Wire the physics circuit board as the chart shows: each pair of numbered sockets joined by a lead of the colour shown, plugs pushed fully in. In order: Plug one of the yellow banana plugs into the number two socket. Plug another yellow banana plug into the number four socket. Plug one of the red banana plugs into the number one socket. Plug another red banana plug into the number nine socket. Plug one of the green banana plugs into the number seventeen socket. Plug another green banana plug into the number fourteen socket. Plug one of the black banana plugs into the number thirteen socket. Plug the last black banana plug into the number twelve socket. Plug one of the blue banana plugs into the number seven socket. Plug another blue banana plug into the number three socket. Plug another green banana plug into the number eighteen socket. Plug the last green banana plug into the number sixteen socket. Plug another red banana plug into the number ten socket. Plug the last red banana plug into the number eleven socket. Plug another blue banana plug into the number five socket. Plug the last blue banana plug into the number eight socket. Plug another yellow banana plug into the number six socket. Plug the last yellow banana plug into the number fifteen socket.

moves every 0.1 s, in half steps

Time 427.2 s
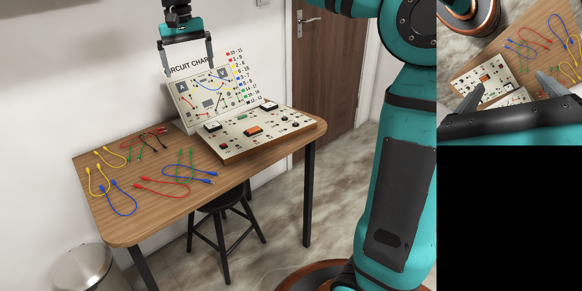C532 R470553436500600500401500484110

R502498498
E492490
E472464
E447433
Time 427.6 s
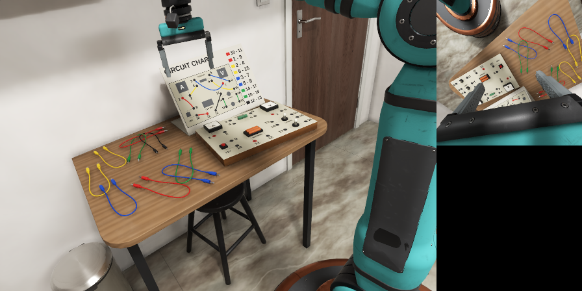C532 R470553436500600500401500484110

E429410
E426407
E442426
hold
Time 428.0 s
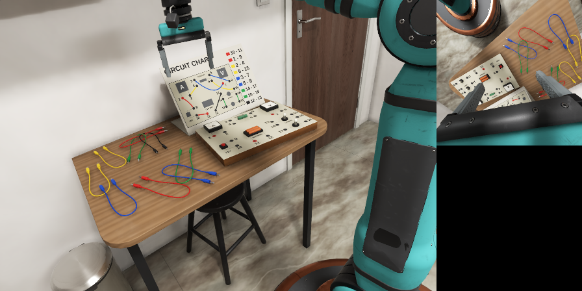C532 R470553436500600500401500484110

hold
hold
hold
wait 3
E504503
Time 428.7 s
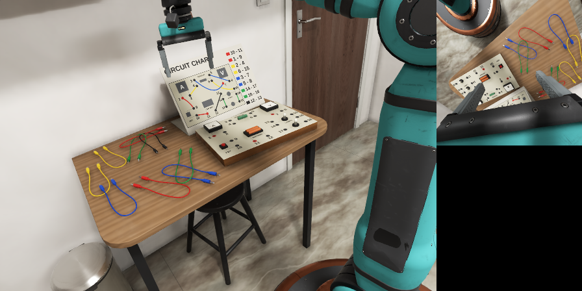C532 R470553436500600500401500484110

E521513
E547528
E578546
E608564
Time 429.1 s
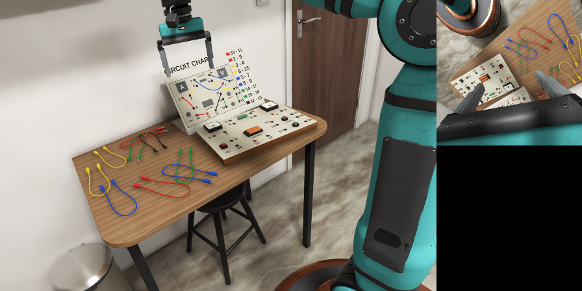C532 R470553436500600500401500484110

E632578
E650589
E661595
E664597
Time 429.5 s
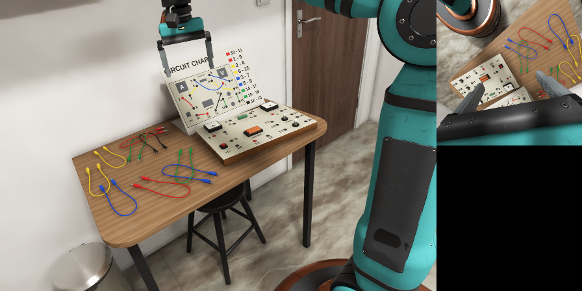C532 R470553436500600500401500484110

E658593
E643585
E622573
E595556
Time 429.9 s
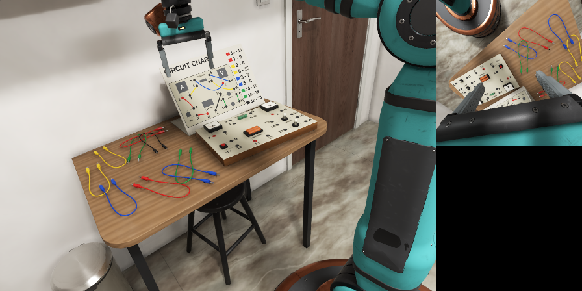C532 R470553436500600500401500484110

E563537
hold
hold
hold
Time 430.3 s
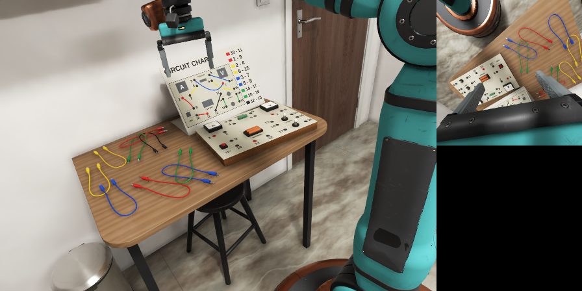C532 R470553436500600500401500484110

hold
hold
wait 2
R476510511502484500460
R446524524504468501460
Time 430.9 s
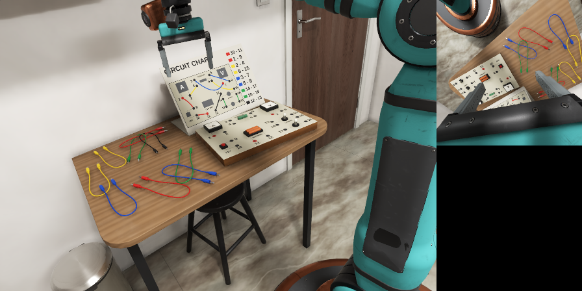C532 R469553437500600500402500482097

R411542542508444501460
R392552551512426501460
R387556553516414503471
R390554552518408503500
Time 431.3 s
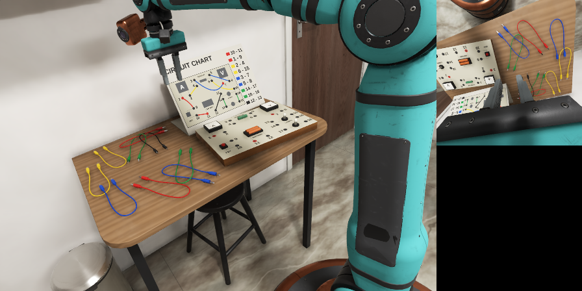C532 R455560443499600505412502452030

R395550548518406502500
R400546547522406501500
R405544544523408498500
R410542542524408498500
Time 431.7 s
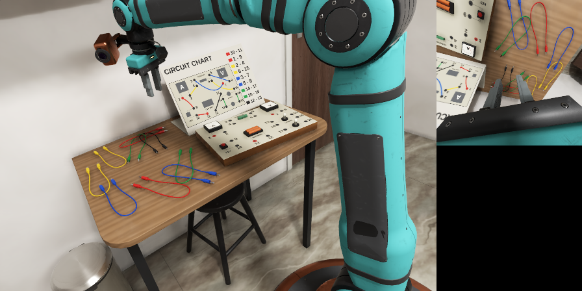C532 R435570453493599515455510411030

R411542541526408495500
R415540542527408494500
R416538540528410493500
R417538540529412491500
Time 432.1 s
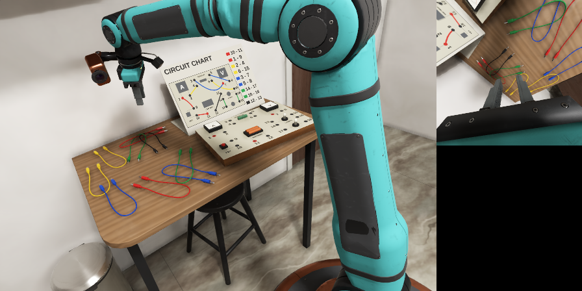C532 R420578460486596524508525404030

R415538540531412490500
R417538539534412487500
R418538540534412486500
R418538539535414484500
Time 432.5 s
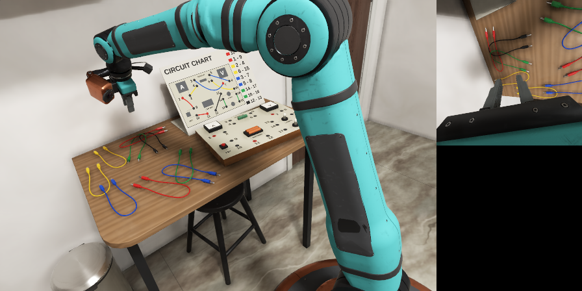C532 R406585467478592533555539427030

R417538540537414482500
R415540538540416480500
R411540540541416480500
R411542540542418479500
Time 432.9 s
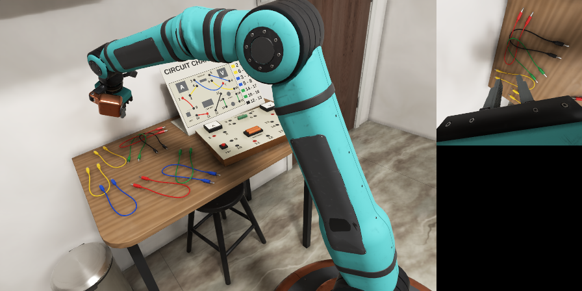C532 R391592474470587540586542472030

R408542544542420477500
R403548546546420476500
R400556546547422475500
R399568547548424474500
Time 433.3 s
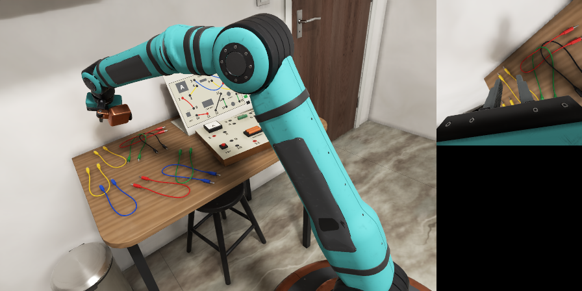C532 R374601482462581545592529525030

R407590543544428472500
R418606537541434471500
R445606526530450477500
R468590514519470485500
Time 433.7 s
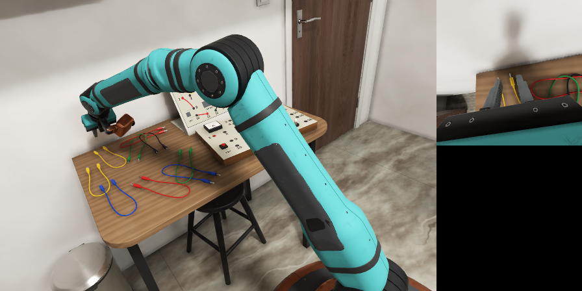C532 R360618489457577548577505563030

R489554505507486493500
hold
hold
hold
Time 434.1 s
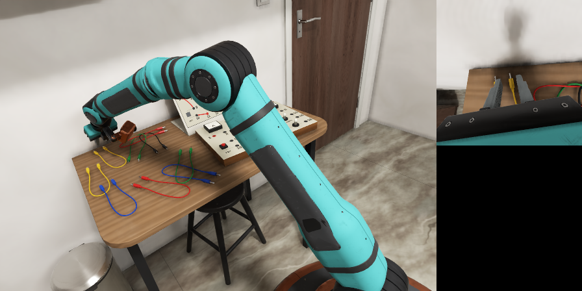C532 R358625490456576547573500568030

R502498499
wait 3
R503494498
R505492497
hold
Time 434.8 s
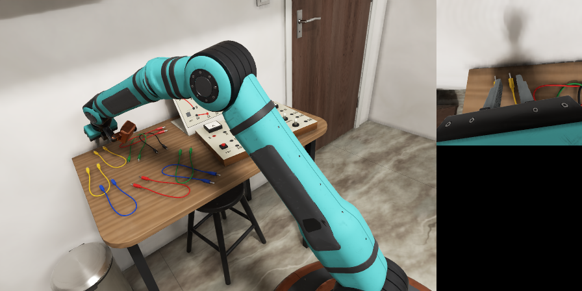C532 R358625490456576547573500568030

hold
R502496499
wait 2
R502518499500500500493
R501538497
R502550499
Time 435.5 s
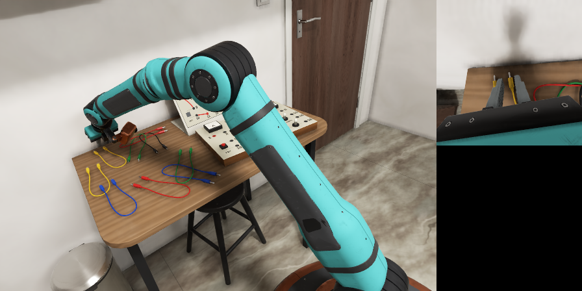C532 R358627490456576547573500568023

R502544499
R503526498
hold
hold
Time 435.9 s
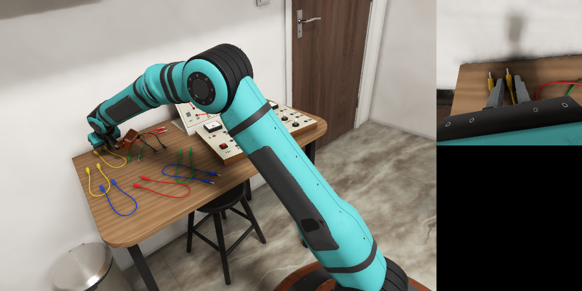C532 R358633490456577547573500568023

R502496499500502500477
hold
hold
hold
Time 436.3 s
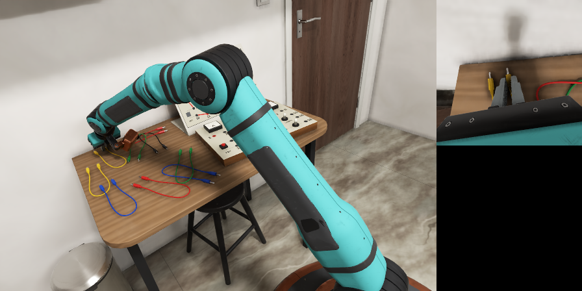C532 R358634490457577548574500567010

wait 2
R503464498501500502500
R505430497499502503500
R510386494495508510500
R515358490489516516500
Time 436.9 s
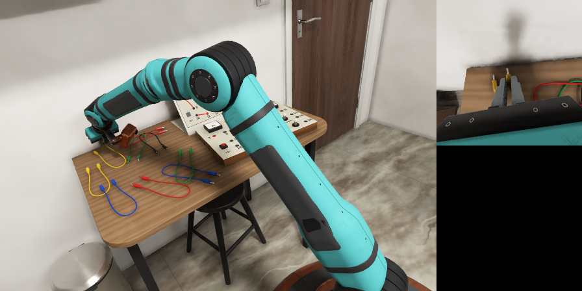C532 R359627489456576548574501567010

R520344487483522522500
R524334485479526527500
R526334484474528530500
R526332485469528530500
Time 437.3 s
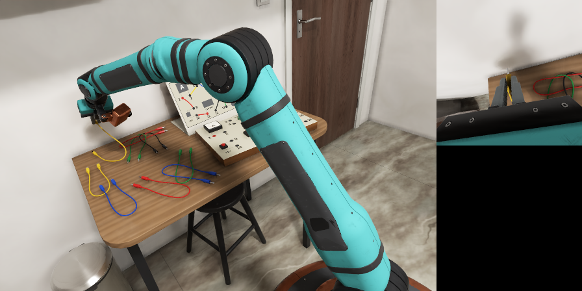C532 R362598487452575546582520553010

R528334484465528532500
R533336481463528532500
R546344475460528531500
R560352467456526529500
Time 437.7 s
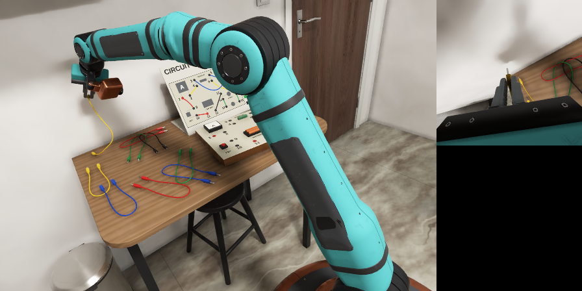C532 R368571484446574539584544532010

R577374456452524525500
R594392447451524522500
R615420437444524517500
R631440429438524512500
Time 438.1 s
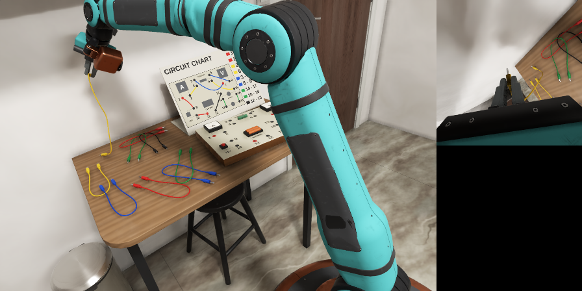C532 R382552476440576526579561504010

R645464430436524509500
R654484434433526507500
R660504447431528504500
R662520465429530503500
